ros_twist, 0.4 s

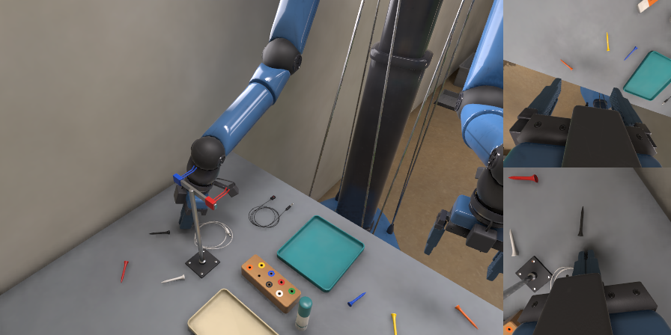R 604 -303 22, 26 -23 -94, -66 -75 0, 5. L 508 280 182, 0 0 -100, 0 -100 0, 94. Camera 1026 148 728, -65 -39 -66, -51 86 0

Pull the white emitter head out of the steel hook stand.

right_twist: {linear: {x: 0.000, y: 0.000, z: 0.000}, angular: {x: 0.00, y: 0.00, z: 0.00}}
right_gripper: {position: 0.024}
left_twist: {linear: {x: 0.000, y: 0.000, z: 0.000}, angular: {x: 0.00, y: 0.00, z: 0.00}}
left_gripper: {position: 0.094}
